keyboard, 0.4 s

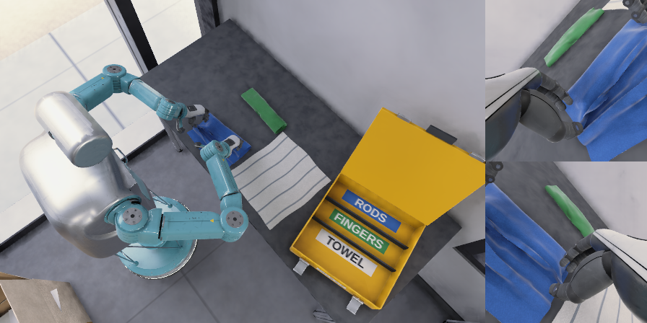R -102 1285 588, -1 100 1, 64 0 77, 33, tips 15 23 124, 21 71 125, 4 71 125. L -246 1286 733, 0 100 0, -80 0 -60, 33, tips 15 -23 124, 21 -71 125, 4 -71 125. Base. Camera 1339, -4 92 39, 100 4 0

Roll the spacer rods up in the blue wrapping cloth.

R> a34 r7 s29 e1 L> a24 r9 s24 e2
